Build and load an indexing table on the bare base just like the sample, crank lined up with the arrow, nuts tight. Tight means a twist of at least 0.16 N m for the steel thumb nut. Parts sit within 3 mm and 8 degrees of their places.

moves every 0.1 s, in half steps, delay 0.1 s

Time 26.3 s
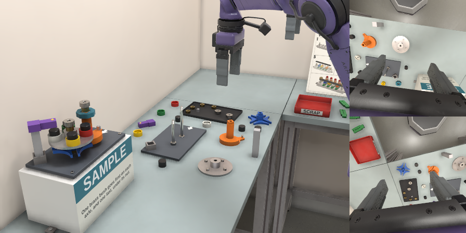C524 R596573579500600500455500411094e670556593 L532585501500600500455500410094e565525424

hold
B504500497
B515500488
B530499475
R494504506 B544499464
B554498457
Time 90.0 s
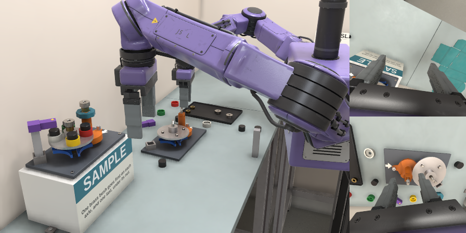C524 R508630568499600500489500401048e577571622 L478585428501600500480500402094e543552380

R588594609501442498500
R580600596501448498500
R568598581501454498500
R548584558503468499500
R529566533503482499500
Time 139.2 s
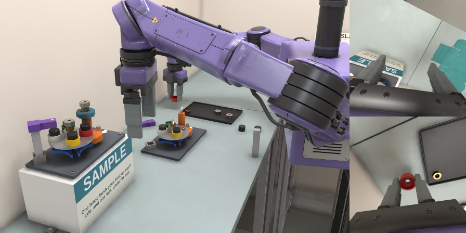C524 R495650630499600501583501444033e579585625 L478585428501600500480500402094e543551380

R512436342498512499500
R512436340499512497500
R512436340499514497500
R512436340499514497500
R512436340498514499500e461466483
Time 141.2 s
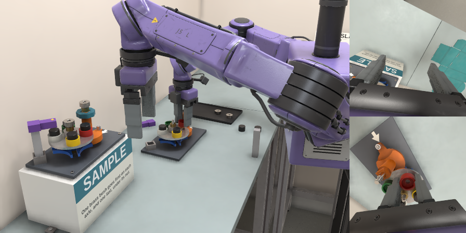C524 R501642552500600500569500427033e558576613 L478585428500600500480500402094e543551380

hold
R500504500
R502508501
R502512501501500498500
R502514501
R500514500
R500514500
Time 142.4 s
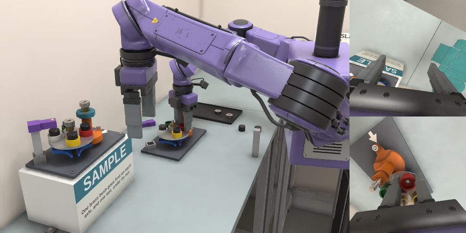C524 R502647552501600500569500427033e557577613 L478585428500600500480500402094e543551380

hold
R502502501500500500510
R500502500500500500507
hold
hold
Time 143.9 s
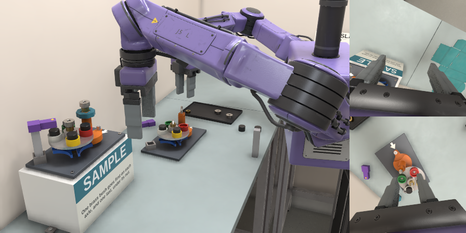C524 R505614565500600500569500427040e569567618 L478585428500600500480500402094e543551380

R532392628e579488528
R532394628e571490521
R531398624
R530404615
R525420599500500500500
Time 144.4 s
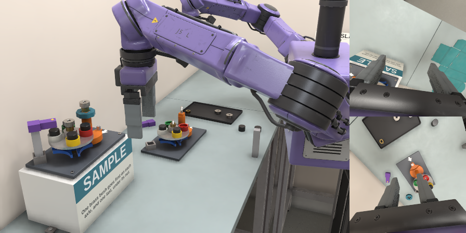C524 R511593589500600500569500427040e583564622 L478585428500600500480500402094e543551380

R519438576
R512460548
R506478527
R503492511
hold
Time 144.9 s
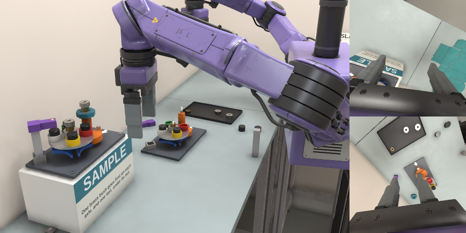C524 R513585599500600499569500427040e587563623 L478585428500600500480500402094e543551380

hold
hold
B498500496
B492500485
B483500468
R508498502 L506496502 B474501451
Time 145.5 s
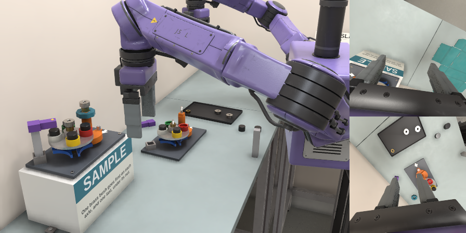C524 R517585601500600500567500426040e596563622 L477586431501600500477500403094e542551382

L507494504 B468502439
R510498503 L507496504 B464502432
B462502430
L498502499 B463502432
B467502438
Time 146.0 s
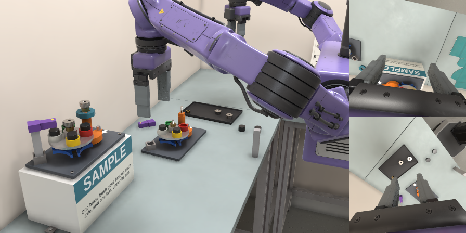C524 R563585614500600500548500412040e645563615 L485585457500600500456500410094e535551395

B473502449
L498502499 B481501464
L496502499 B490501483
R492500499 B497500491
R490500499 L493504496 B500500481
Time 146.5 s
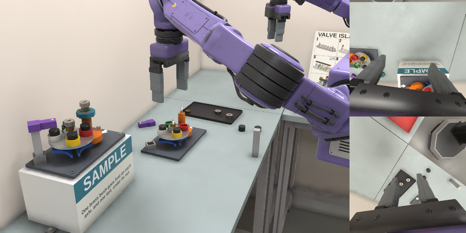C524 R592585615499600500535500406040e668563607 L492585471500600500443500418094e533551402

R496500501 L496502499 B501500462
L503498503 B501500446
R509502505 L506496506 B500500440
B500500443
B500500454
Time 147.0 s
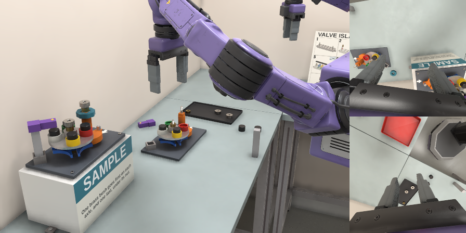C524 R613585621500600500519500402040e690563599 L492585495500600500431500428094e520551421

B500500472
R495498496
L497500495
hold
R498500499
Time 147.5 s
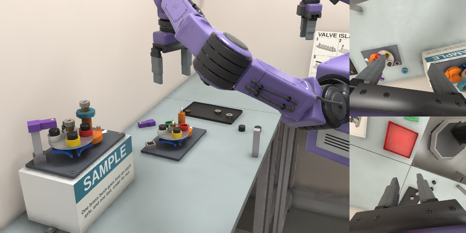C524 R623585622500600500513500401040e696563596 L493585504500600500426500433094e517551427

hold
hold
L511510512500500500460
L522520524500500500460
L541540547500502500461
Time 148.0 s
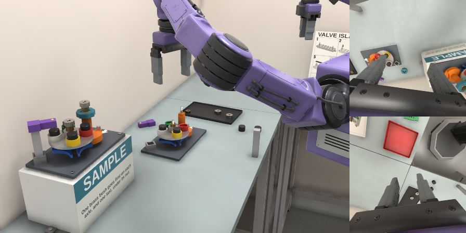C524 R622585621500600500513500401040e696563596 L494586505500600500426500433064e517551427

L558554567
L575570586e488490555
L584580597500502500500e487490572
L590586603502502501500e487490584
L594590606502504501500e492490596
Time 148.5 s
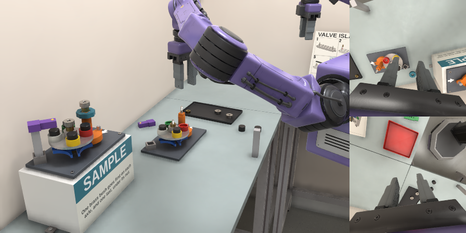C524 R623585622500600500513500401040e696563596 L506598519500600499425499433040e515549439

L595590609e497490604
L595590609503504499500e501496614
L595588609e507500620
L595588609503504499500e512508624
L595590607e519516628
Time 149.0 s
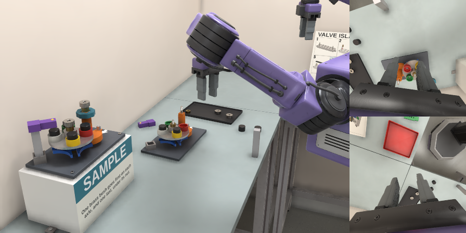C524 R623585622500600500513500401040e696563596 L524616541500600499424499435040e516547462

L595590607e527524631
L595590607504502499500e535532629
L595588609504504499500e544540628
L595588609e553548627
L594588606e561556623
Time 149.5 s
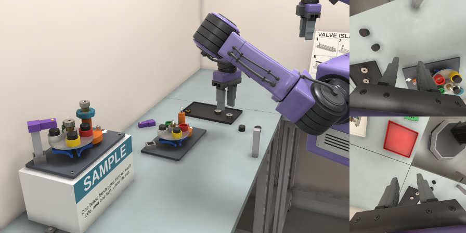C524 R623585622500600500513500401040e696563596 L542633562500600499423499437040e523553488

L586586598502502501500e561564610
L576582584e558564593
L553572557
L531558533
L512538514
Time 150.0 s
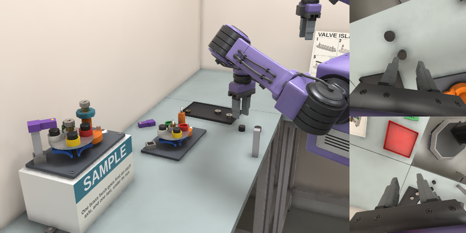C524 R623585622500600500513500401040e696563596 L557650579500600499422499437040e533565506

hold
hold
hold
hold
hold
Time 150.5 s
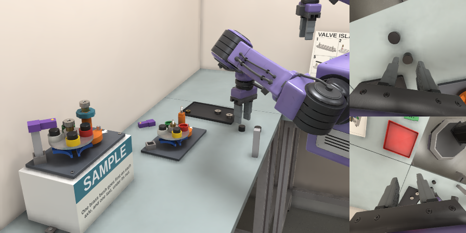C524 R623585622500600500513500401040e696563596 L558653580500600500422499437040e534566507

L500516500501502498500
L500530500
L500544500
L502542501
L502532501502500501500
hold
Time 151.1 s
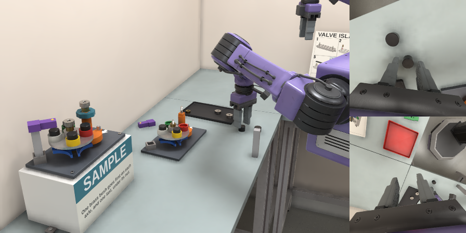C524 R623585622500600500513500401040e696563596 L558660580500600500421500438040e534569508

hold
L498502499500500500475
hold
hold
hold
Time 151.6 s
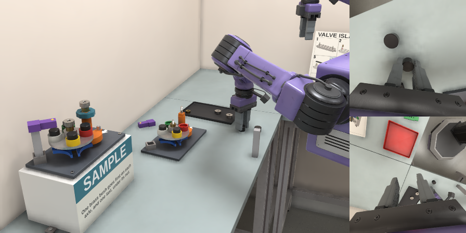C524 R623585622500600500513500401040e696563596 L558661580500600500422500438024e534570508

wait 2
L496480499
L489460496500502500500e489480484
L460436487500504500500e473470468
L430424475500508500500e457464450
L396416464500512500500e444464433
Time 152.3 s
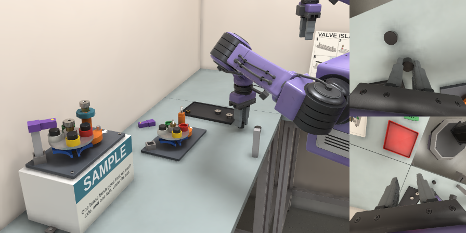C524 R623585622500600500513500401040e696563596 L555655579500600501421500439024e531566504

L375412459500514500500e440468426
L361412455498514499500e442472420
L357412453498516499500e448478422
L356412453497516501500e457482427
L354416452497516501500e462490431
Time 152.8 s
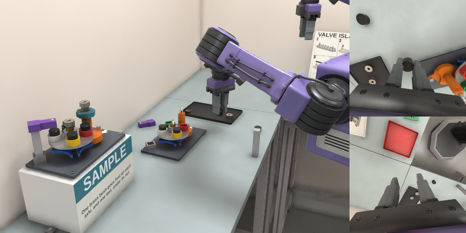C524 R622585622500600500513500401040e696563596 L530637571500600501415501447024e520560489

L348426450499516502500
L344442449500516500500
L350470451500516500500
L366500454500514500500e474528470
L400538465499510502500e478536484
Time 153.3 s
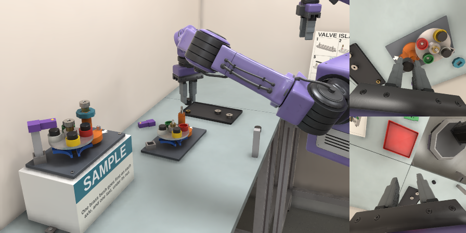C524 R623585621500600500513500401040e696563596 L498626561501600501409501458024e514561478

L437564479499506502500e482542492
L470572490499504502500
L489564496
L496542499
hold
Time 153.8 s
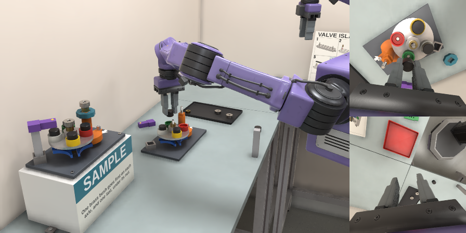C524 R622585622500600500513500401040e696563596 L490637558500600500408500461024e511568478

hold
hold
hold
hold
L501504498
L501508498
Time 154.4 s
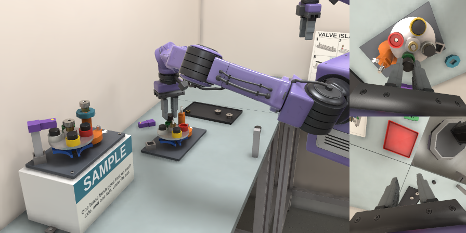C524 R623585622500600500513500401040e696563596 L490638558500600500408500461024e511568478

L499514497
L498516499
L500516500
L500516500
L501514498
